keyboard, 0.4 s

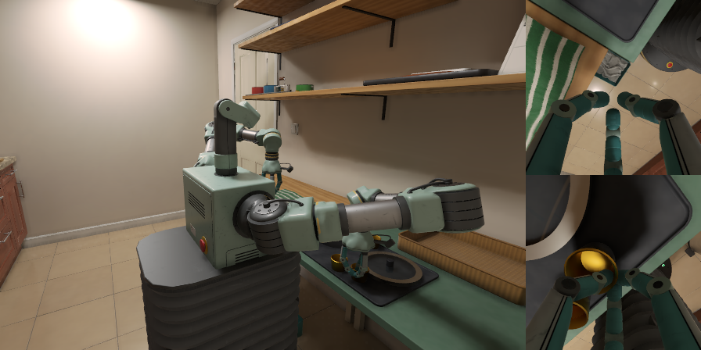R 297 503 767, 0 100 0, -75 0 -66, 0, tips 0 -8 146, 7 5 145, -6 5 146. L 41 365 1177, 0 100 0, 2 0 -100, 12, tips 0 14 147, 12 -7 147, -12 -7 147. Base. Camera 546, 0 24 97, 100 -1 0

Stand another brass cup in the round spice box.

R> r18 x1 index 2 -1 0 L> x1
